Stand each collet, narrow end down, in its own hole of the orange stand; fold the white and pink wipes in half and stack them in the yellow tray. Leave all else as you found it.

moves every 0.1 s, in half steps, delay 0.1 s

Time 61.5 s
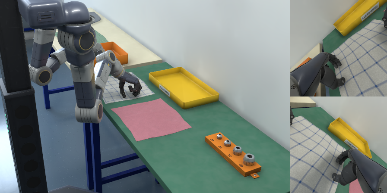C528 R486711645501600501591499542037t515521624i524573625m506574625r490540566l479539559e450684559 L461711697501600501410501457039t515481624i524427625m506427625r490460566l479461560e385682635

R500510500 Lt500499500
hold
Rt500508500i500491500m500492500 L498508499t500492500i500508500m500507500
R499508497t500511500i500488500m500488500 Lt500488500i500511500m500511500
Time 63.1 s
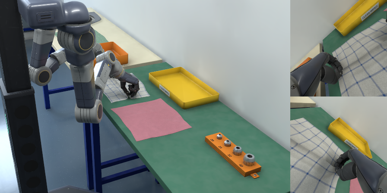C528 R486712645501600502591498542000t516543621i523554624m506554623r490541558l479540552e450684559 L461712697502600501410502457000t517457621i523445624m506449622r490460558l479459553e384681635

Rt500499501i500498500m500501501r500501499l500501499 Lt499500501i500503500m500497502
Rt500497501i500499500r499502500l500501500 Lt498501501i500502500r500498499
Rt500497501r499501501l500500501 Lt499502501i500501500m500498501r499498501l500500501
Rt500496501m500501500r500500503l501499503 Lt499502501i500500501r500500502l501501502
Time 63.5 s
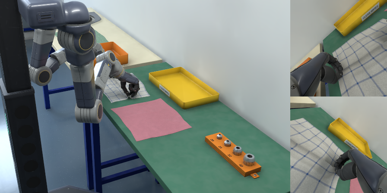C528 R486712645501600502591498542000t515541622i524553625m506555624r490542557l478541552e450684559 L461711697502600501410502457000t516460623i523447624m506446624r490458557l478459552e384681635

Rt500496502i500501501m500501501r500499503l501499503 Li500499501r500501503l501501503
Rt501501501i500499500m500499500r500499503l501499503 Lt500498500i500501500m500501500r500501503
Rt501507498i499497499m500497499r500500501l500500501 Lt501492497i500503498m500504498r500500501
Rt502513496i498494498m500494498r500501498l500501498 Lt501487495i499506497m500506497r500499499l500499499
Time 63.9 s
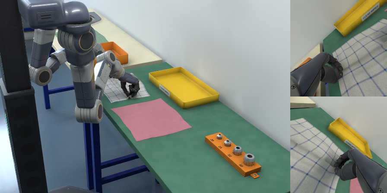C528 R486711645501600502591498542000t515540623i524553625m506555624r490541561l479540555e450684559 L461711697502600501410502457000t516459623i523447624m506447624r490459560l479460555e384681635

Lm500505498r500499497l500499498
R500510496r500501497 L497510496i499507498
R500508496t502513495i499492497m500494497r500501497l500501498 L497506496r500499498l500499498
R500500496497500501500 L499500497
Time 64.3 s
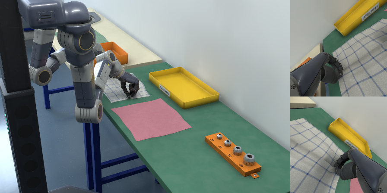C528 R486711645501600502591498542000t515541623i523553625m506554624r490543557l478541552e450684559 L461711697501600501410502457000t516459623i524447625m506448624r490458557l478459552e384682635

R499492497 L499492497r499499499
R500478500l500500499 L499476497l500500499
R500462500 L499462497500502500500
R498464499 L498466499r500500499
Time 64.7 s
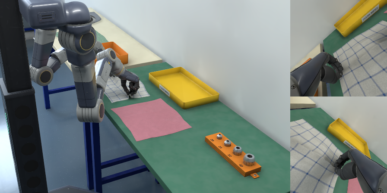C528 R486707645501600501591499542000t515541623i524553625m506554624r490543556l478542551e452684560 L461707697501600500409501458000t516459623i524447625m506448624r489457556l478458551e386682636

L498482499
R499496497
hold
hold
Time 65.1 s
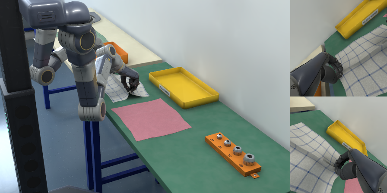C528 R486705645501600501591499542000t515541623i524553625m506554624r490543556l478542551e452684561 L461705697501600500409501458000t516459623i524447625m506448624r490457556l478458551e386682637

R498500499
hold
R498484499 L498486499
R499464497 L498464499
R499444497 L499444497500498500500
R500428500 L499428497
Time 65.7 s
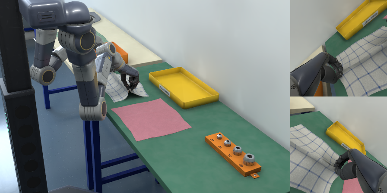C528 R486699645501600501591499542000t515541623i524553625m506554624r490543556l478542551e455683564 L461699697501600500409501458000t516459623i524447625m506448624r490457556l478458551e389683640

R498418499 L498418499
R498412499 L500414500
R511414496500498500500 L511414496
R526420492501498498500 L524418492501500498500
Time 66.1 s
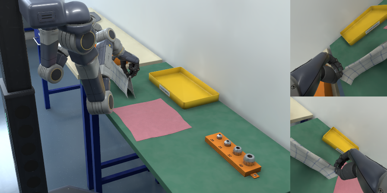C528 R486681645501600501591499542000t515541623i524553625m506554624r490543556l478542551e463679575 L461681697501600500410501457000t516459623i524447625m506448624r490457556l478458551e400684653

R549442486503498495500 L547440485503500495500
R571468481502500492500 L569468480503498493500
R581486479504500491500 L582486477504498491500
R585496476505498489500 L584494478505500489500
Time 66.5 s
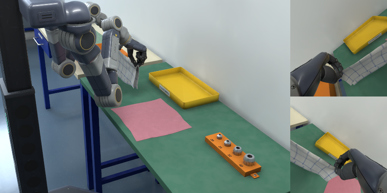C528 R499670643505600502590494543000t515541623i524553625m506554624r490543556l478542551e468677576 L474670694505600502410506456000t516459623i524447625m506448624r490457556l478458551e410682661

R585500476506498487500 L582498477506500487500
R584500478506500487500 L582500477507498486500
R584500478506500487500 L582500477507498486500
R584500478507500486500 L584500478507500486500
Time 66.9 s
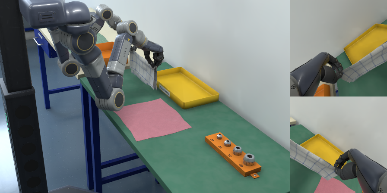C528 R519670638514599507589485544000t515541623i524553625m506554624r490543556l478542551e469678571 L493670690514599507411515456000t516459623i524447625m506448624r490457556l478458551e415681662

R584500478507500486500 L584500478506500487500
R584498478506498487500 L581500479504498487500
R578498480505498489500 L576500481503498488500
R568498484503500493500 L566500483504500491500
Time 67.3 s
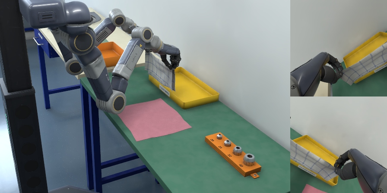C528 R538670634522597511586475544000t515541623i524553625m506554624r490543556l478542551e471678568 L512670686522597511414525456000t516458623i524447625m506448624r490457556l478458551e422679664

R551500487503500495500 L551500487t501488496
R536498491503500495500 L536500491502500496500
R519498493 L520498494m500505498
R506498496 Lt501488495i498508497
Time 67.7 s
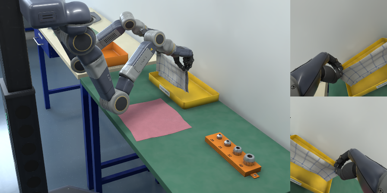C528 R549670632526596513585471543000t515541623i524553625m506554624r490543556l478542551e474677568 L524670683525596513414528457000t516458623i524446625m506448624r490457556l478458551e427677665

L497500501501500498500
hold
hold
L498498499
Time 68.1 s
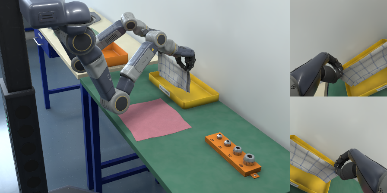C528 R550670632526596513585471543000t515541623i524553625m506554624r490543556l478542551e474677568 L524670683526596513415529457000t516458623i524447625m507448624r490457556l478458551e426677664

hold
R496500500
hold
Lt501487495
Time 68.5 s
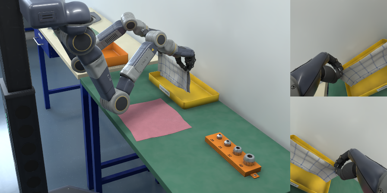C528 R549670632526596513585471543000t515541623i524553625m506554624r490543556l478542551e473677568 L524670683526596513415529457000t516458623i524447625m507448624r490457556l478458551e426677664

hold
hold
R498498499
hold
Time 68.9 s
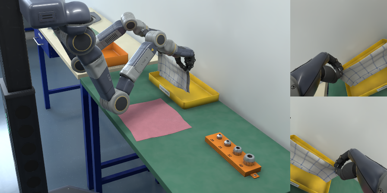C528 R549670632526596513585471543000t515541623i524553625m506554624r490543556l478542551e473677568 L524670683526596513415529457000t516458623i524447625m507448624r490457556l478458551e426677664

hold
hold
hold
hold
R497512501 L497514501
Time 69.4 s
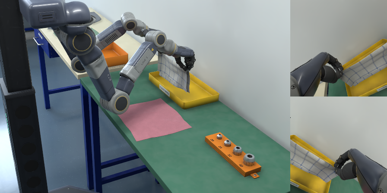C528 R549670632526596513585471543000t515541623i524553625m506554624r490543556l478542551e473677568 L524670683526596513415529457000t516458623i524447625m507448624r490457556l478458551e426677664

R498530504 L498530504
R498546508 L497546505
R500556509 L498556508
R508560511 L507560512
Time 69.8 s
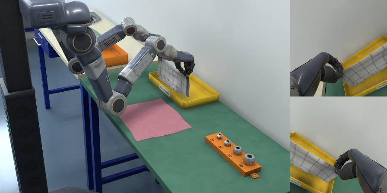C528 R550680634526596513585471543000t515541623i524553625m506554624r490543556l478542551e469679566 L524680685526596513415529457000t516458623i524446625m507448624r490457556l478458551e421679663

R519558516 L517558515
R531552519 L532552517
R541546520 L541546520
R545542522 L545542522
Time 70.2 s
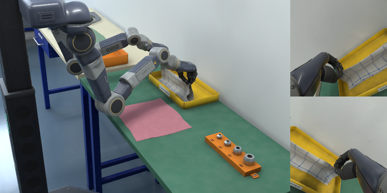C528 R556692638526596513585471543000t515541623i524553625m506554624r490543556l478542551e470679567 L531692689526596513415529457000t516458623i524446625m507448624r490457556l478458551e422679663

R543542521e531486508 L545542522
R543540521 L543540521
R544540519 L543540521
R541538520 L541538520
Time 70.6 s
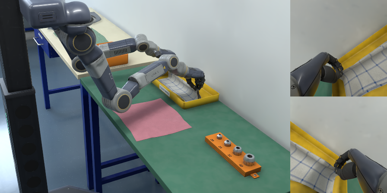C528 R567702643526596513585471543000t515541623i524553625m506554624r490543556l478542551e477675569 L541702694525596513414529457000t516458623i524446625m507448624r490457556l478458551e429676666

R540534519 L538534518
R531528515 L531526515
R520518510 L521518512
R509508504 L509508504
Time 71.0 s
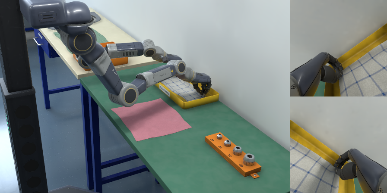C528 R574709647526596513585471543000t515541623i524553625m506554624r490543556l478542551e482672573 L548709698526596513414529457000t516458623i524446625m507448624r490457556l478458551e435672668

hold
L498498499
hold
Lt501488495
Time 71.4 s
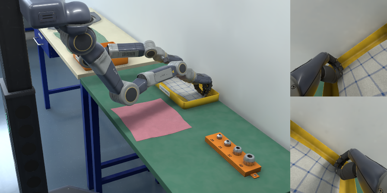C528 R574709647526596513585471543000t515541623i524553625m507554624r490543556l478542551e482671573 L549709698526596513415529457000t516458623i524447625m507448624r490457556l478458551e435672668

R498500499t501507497i499497498m499498498r500499502l501499501 Lt500493497i498503498m499501499r500501502l500501501
R498500499t500496500i500505500m500505500r500498506l501498505 L498500499t499504500i499495500m500494501r500501503l501502505
Rt500489501i500511500m500510501l500499505 Lt499512501i500490500m500489501r500502508l501501506
R498496499t500487502i500511501m500510502r500499507l500499506 L496496498t499514502i501490501m500489502r500501505l501501507
R496482498t500491501i500507501m500506501 L495480497t500509502m500493501
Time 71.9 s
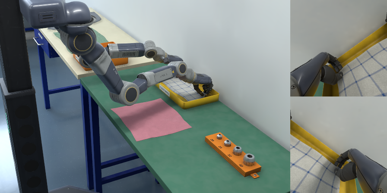C528 R574709647526596513585471543015t515533624i524562625m506563625r490541563l478540556e482671574 L549709698526596513415529457014t515467624i524438625m506438625r490459563l479460557e435672668

R491462496501500503500t500495500i500504500m500503500r500499503l501499503 L491464496499500502500t500507501i500497500m500496500r500500502
R483440485498502504500t500490500i500509500m500509500r500500501 L485440486498500504500t500511500i500491500m500491500
R474426470498502504500 L475426473498500504500t500509500r500500502e497500505
R459440447497500505500 L461438448497502505500
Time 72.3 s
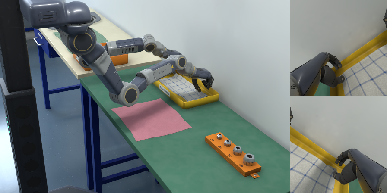C528 R571697644524596512586473542034t515522624i524572625m506571625r490540566l479539559e481672572 L546697695524596512414527457035t515478624i524429626m506429626r490459565l479460559e434673668

R445464425497500507500t500498500 L446462427497502507500t500501500r500501501
R439484415497500507500 L441482414497500507500r500501501
R440494411496500509500 L441494410496500509500
R440500411495500511500 L441500410496502509500
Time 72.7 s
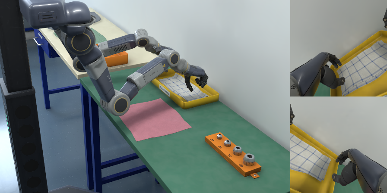C528 R559692626519598510588478543038t515520624i524573625m506573625r490540566l479539559e471679563 L533692677519598509413522457037t515480624i524427626m506427626r490460566l479460559e427677663

R440502413496500509500 L443500411496502509500
R440502413496502509500 L442500412495500511500
R439500411495502511500 L440500411495500511500
R439500411495500511500 L441500410496502509500
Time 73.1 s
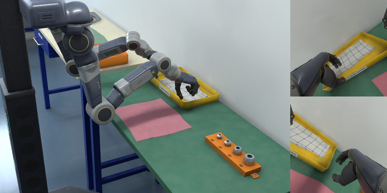C528 R546692606513599507589485542038t515520624i524573625m506573625r490540566l479539559e457683557 L521692657513599506411514456037t515479624i524427626m506427626r490460566l479460559e421680658

R439500411495500511500 L441500410496502509500
R440500411496500509500 L440500411496502509500
R440504413496500509500 L440502411496500509500
R441516414494502508500 L442514412497500510500
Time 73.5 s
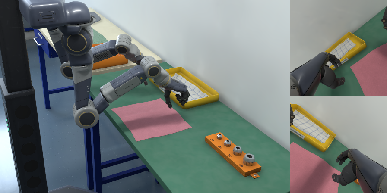C528 R533693586506600504590492543038t515520624i524573625m506573625r490540566l479539559e443684555 L508692637507600503410507457037t515479624i524427626m506427626r490460566l479460559e418681654

R445530420494502508500 L447530421497502510500
R456554439497500507500 L460556441497502507500
R471574459497500505500 L473574460497500505500
R485568480497500505500 L485566480496500503500
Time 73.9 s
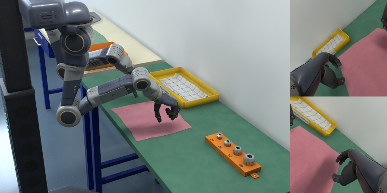C528 R523704572502600502591498542038t515520624i524573625m506573625r490540566l479539559e429683556 L499704623501600501410502457037t515479624i524427626m506427626r490460566l479460559e413683652

R495550493 L495548493
R497526501 L497526501499500502500
R496508500 L497508501
hold
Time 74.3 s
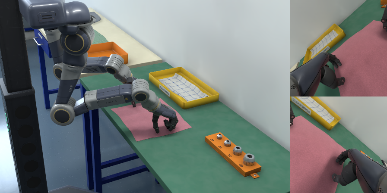C528 R523711571500600501591499542038t515520624i524573625m506573625r490540566l479539559e426682557 L498711622500600500410500457037t515479624i524427626m506427626r490460566l479460559e411683652

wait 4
L499498502
hold
hold
hold
R499500502 L497502501
R499504502 L497508501501502498500
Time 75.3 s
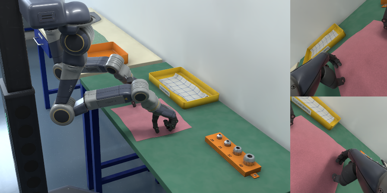C528 R523711571500600501591499542038t515520624i524573625m506573625r490540566l479539559e426682557 L498711623500600500410500457037t515479624i524427626m506427626r490460566l479460559e410683652

R499508502498500499500 L497510501
R497512501m501500500 L496512500
L497514501
hold
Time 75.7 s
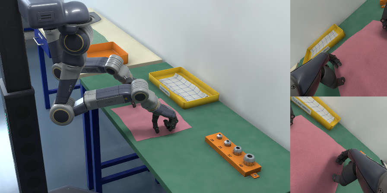C528 R523711572501600500591499542038t515520624i524573625m507573625r490540566l479539559e426682556 L498711623502600500409501458037t515479624i524427626m506427625r490460566l479460559e410683652

R499512502m500501500
Rt501501501 L497512501
Rt501508500i500492500m499492500 Lt500492500i500509500m500509500
Rt501512500i500488500m500489500 Lt500488500i500513500m500512500
Rt501509500i500489500m500489500 Lt500491500i500509500m500507500
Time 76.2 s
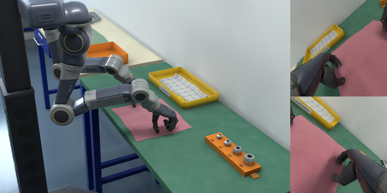C528 R523711572501600500591499542035t514520625i524570626m506569625r490540566l479539559e427682556 L499711623502600500409502458032t515477625i524432626m506428626r490460566l479460559e410683652

R498512499t502520496i499491498m500494498r500500499l500500499 L494512499t502484496i498508498m499511497r500500499l500500499
R498512499t504539487i497483494m499488494r500500497l500500498 Lt503470487i497515494m499520492r500500497l500500497
R498510499t506550478i496478491m499483491l501500497 L494514499t505461479i497520491m499525489
Rr500500497 Lt504472484r500500497l501499497
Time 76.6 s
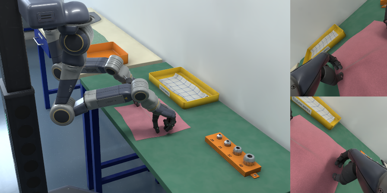C528 R522712572500600500591500542000t516543620i522555623m506555621r490540564l479539558e426682556 L499712623502600501409502458000t516454619i523443624m506444621r490460564l478460557e409683652

Rt504524487m499489495r500500497l501501497 L495512497t503480490i498515494m499510496r500500497
R498506499t504522489i499487495m499490496r500500497 Lt502484492i497514495m499508497l501499498
Rt503518491i500489496m499491497r500500497l500500498 L495512496t501488495i497512496m499506498r500500497l500500498
Rt502514494i500490497m499492498r500500497l500500498 Lt500494498i498510497m500504499l500500498
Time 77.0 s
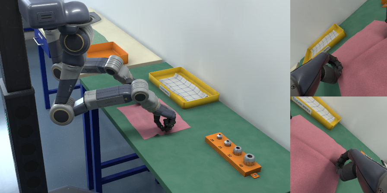C528 R523712572501600500591499542000t516545620i522555623m507555622r490540560l479540554e426682556 L498712623502600500409502458000t517451618i524444624m506447621r490460561l479459555e409683652

Rt501508498i500493499m499495499l500500498 Lt499499501i499507499m500501501r500499497l500500498
Rt500504500i499495500m500497500r500501498l500501498 Lt499502502i499505499m500499502l500499498
Rt500506499i499495499m500497499 Lt499498500i498507498m500501500
Rt500507498i499493498m500495499r499501499l500501499 Lt500496499i498508497m500503499r500499499l500499499
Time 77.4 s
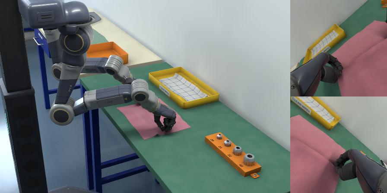C528 R523711572501600500591499542000t516544621i523555625m506554624r491541557l479540552e426682556 L499711623502600500409502458000t517453620i523444625m506446623r490459557l478459552e409683652

R496508498t501508497m500495498r499501499l500501499 L495512496t500496499
R496504498 L495510497r500499499l500500499
R496498498t500509497m499495498r500501499 L495502497r499499499
R498488499r500502499l500501500 L495494497r499499499
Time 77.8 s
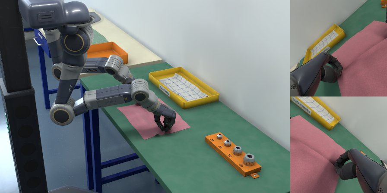C528 R523711572501600500591499542000t516544622i523554625m506553624r490542556l478541551e426682556 L498711623502600500409502458000t517452620i523444625m506447623r490458556l478458551e409683652

R498476499i498493497 L496478498t500496498m500504498r500499499
R498462499i498492497m500494497 L498462499t500495498i499508497
R496466500 L498466499r500499500
R497482501t501510496 L498484499i499506498
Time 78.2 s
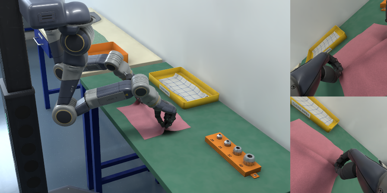C528 R523705572501600500591499542000t516544622i523554625m506553624r490543556l478542551e429683556 L498705623501600500409501458000t516453620i524447624m506449622r490457556l478458551e412683652

Lt501495498
hold
hold
R498480499 L497476501
R498458499 L497452501
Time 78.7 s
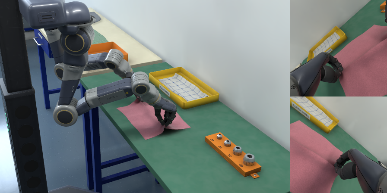C528 R523704572500600500591500542000t516544622i523554625m506553624r490543556l478542551e430683556 L498704623501600500409501458000t516453620i524447625m506449622r490457556l478458551e413683652

R497438501 L500434500
R497422501 L500422500
R497412501 L499414502499498502500
R499410502 L498410504
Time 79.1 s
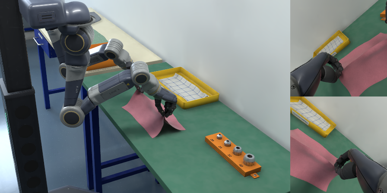C528 R523689572501600500591499542000t516544622i523554625m506553624r490543556l478542551e441684556 L498689623501600500409501458000t516453620i524447625m506449622r490457556l478458551e423680651

R505416518501498498500 L505414518501500498500
R513426537504498497500 L511426537502500496500
R521450559504500495500 L521454559503498495500
R528476576503500493500 L526478575503498493500
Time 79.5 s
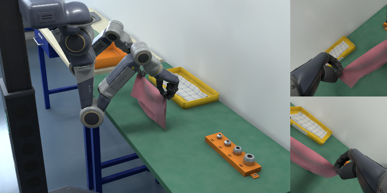C528 R525672577503600502590497543000t516544622i523554625m506553624r490543556l478542551e459683556 L501671628503600501410503457000t516453620i524447625m506449622r490457556l478458551e432676651

R531492584504498491500 L528492585504498491500
R530498585506498487500 L528498585506500487500
R530500585507498486500 L529500583506500487500
R529500583506498487500 L529500583506498487500
